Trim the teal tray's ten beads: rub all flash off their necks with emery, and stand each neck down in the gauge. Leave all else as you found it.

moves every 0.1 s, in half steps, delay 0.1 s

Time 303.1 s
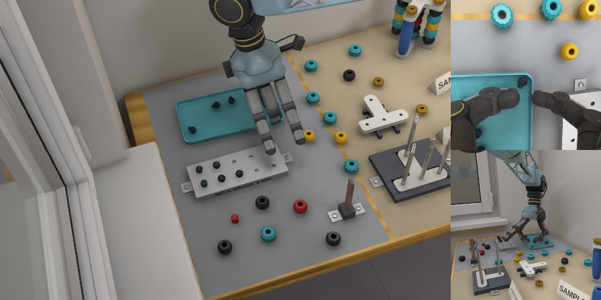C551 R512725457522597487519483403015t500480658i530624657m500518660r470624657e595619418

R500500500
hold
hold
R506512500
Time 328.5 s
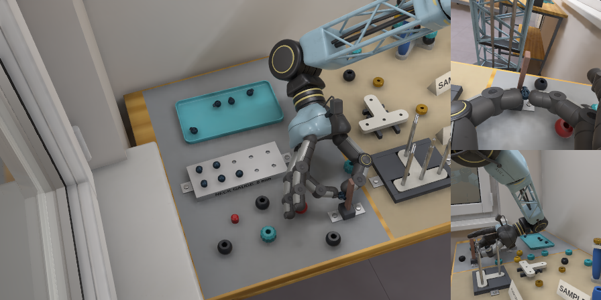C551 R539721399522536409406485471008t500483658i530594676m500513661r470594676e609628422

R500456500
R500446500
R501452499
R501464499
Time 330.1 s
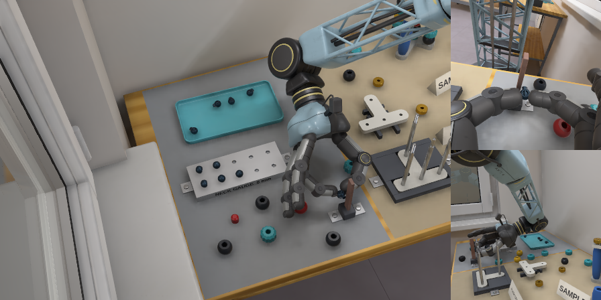C551 R539718399522536409406485471008t500483658i530594676m500513660r470594676e610625421

R500454500
R499468501
R497482503
R497490503
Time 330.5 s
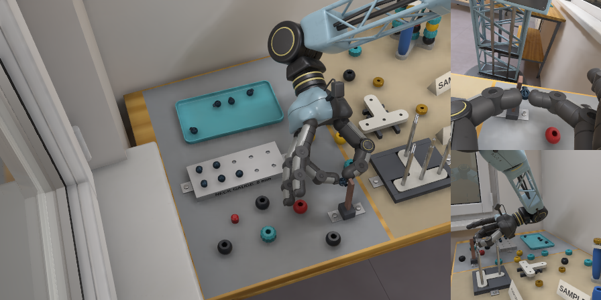C551 R539710399522536409406485471008t500483658i530594676m500513660r470594676e611621420

R499496501
hold
hold
R503500497503498500500
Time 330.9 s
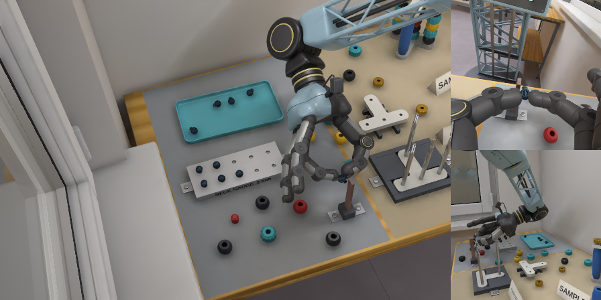C551 R538708399522536409406485471008t500483658i530594676m500513660r470594676e611620420

R504500496506494503500
R506506495
R504516496503498500500
R504530499
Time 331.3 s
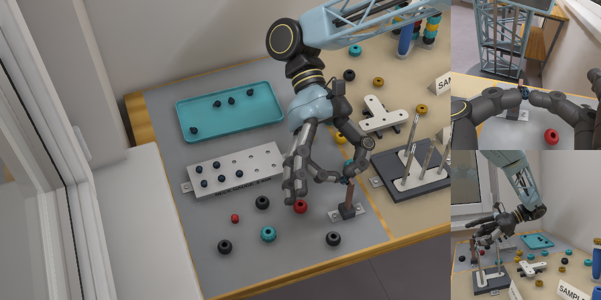C551 R539710399524539411407484468008t500483658i530594676m500513660r470594676e610619420

R504540499t500510494m500484491
R503546500
R503544500
R500536500e501530507
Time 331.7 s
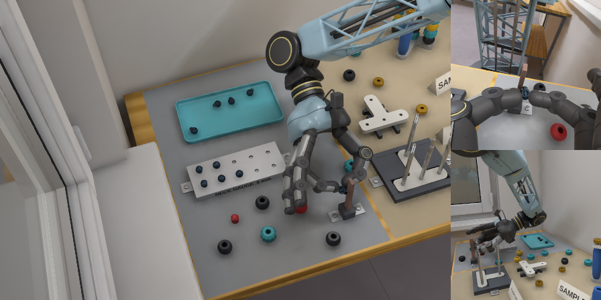C551 R539718399524539411407485468008t500483658i530594676m500514660r470594676e609625421

R497522503e501520504
R497498503
R499476501
R501456499
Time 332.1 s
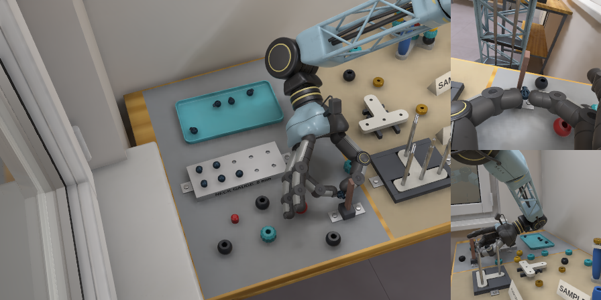C551 R539720399524539411407485468008t500483658i530594676m500513660r470594676e609627422

R501446499
R500450500
R501464499
R503488497
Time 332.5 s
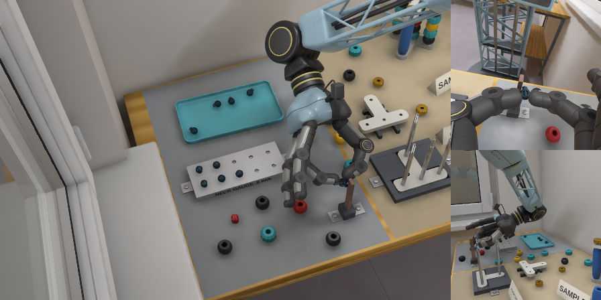C551 R539710399524540411407485468008t500483658i530594676m500513660r470594676e610620420

R504510496
R504530499
R503542500
R503546500
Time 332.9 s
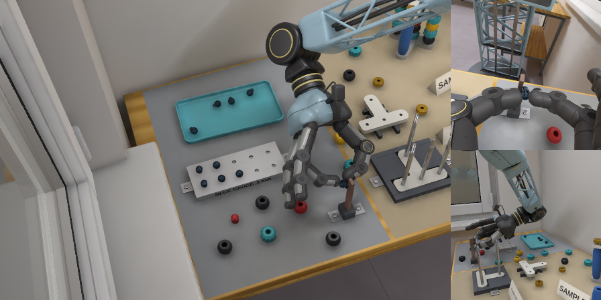C551 R539714399524539411407485468008t500483658i530594676m500514661r470594676e610622420

R503544500
R500536500
R497524503
R497500503
